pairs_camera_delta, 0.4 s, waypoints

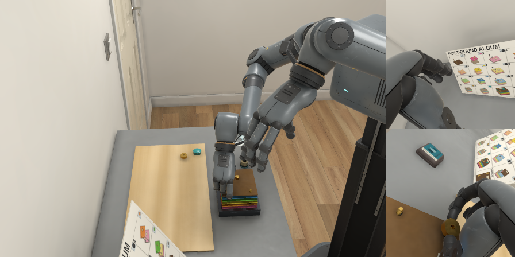R 110 205 1303, 4 81 58, -19 58 -79, 9, tips 17 28 107, 25 62 109, 6 45 63, -14 43 57. L 152 32 800, 3 82 58, 79 -37 49, 96, tips 17 13 122, 29 -106 123, 6 -107 125, -18 -107 121. Base. Camera 1858, -3 -82 -58

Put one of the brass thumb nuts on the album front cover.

R: position x=+0 y=-2 z=+1 rotation rx=+1.2 ry=+42.9 rz=+30.6 grip=-9 thumb thumb_x=+2 thumb_y=+7 thumb_z=-3 index index_x=-1 index_y=-10 index_z=-5 middle middle_x=+0 middle_y=+0 middle_z=+1 ring ring_x=+0 ring_y=+0 ring_z=+0 | L: position x=+0 y=+0 z=-1 rotation rx=+0.0 ry=-0.1 rz=+0.1 | base forward=+0 left=+0 turn_left=+0.0
